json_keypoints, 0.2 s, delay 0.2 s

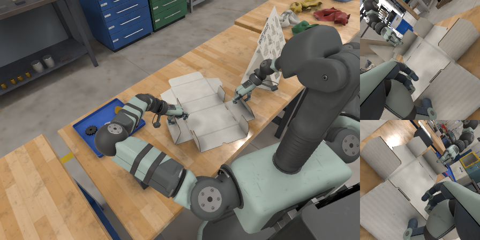R 488 -170 59, 0 11 -99, 2 99 11, 25, tips 13 14 90, 13 67 91, 5 37 62, -9 34 56. L 491 148 60, 0 -11 -99, 2 99 -11, 25, tips 13 -15 90, 13 -68 92, 5 -37 62, -8 -34 56. Base. Camera -116 311 814, 62 -17 -76, -34 -94 -7
{"right": {"points": [488.6, -183.2, 177.9, 487.7, -192.3, 56.1, 488.9, -147.5, 61.1], "thumb": [12.9, 14.4, 89.6], "index": [13.1, 67.4, 91.0], "middle": [5.0, 36.7, 62.3], "ring": [-8.7, 33.8, 55.7]}, "left": {"points": [490.9, 162.0, 179.6, 491.8, 170.6, 57.8, 491.0, 126.3, 62.9], "thumb": [12.9, -15.0, 89.5], "index": [13.2, -67.9, 91.5], "middle": [5.0, -36.5, 62.0], "ring": [-8.3, -33.9, 55.6]}, "base": [0.0, 0.0, 0.000]}

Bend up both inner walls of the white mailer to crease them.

{"right": {"points": [488.4, -188.5, 212.0, 487.7, -198.9, 89.9, 488.9, -149.4, 95.8], "thumb": [12.1, 8.9, 90.5], "index": [13.1, 67.3, 91.1], "middle": [5.6, 36.6, 62.9], "ring": [-8.7, 34.2, 56.0]}, "left": {"points": [490.5, 168.9, 212.4, 491.5, 178.8, 90.3, 490.6, 129.6, 96.4], "thumb": [12.9, -9.0, 90.5], "index": [13.2, -67.7, 91.5], "middle": [5.8, -36.7, 62.5], "ring": [-7.5, -33.8, 55.6]}, "base": [0.1, 0.0, 0.000]}
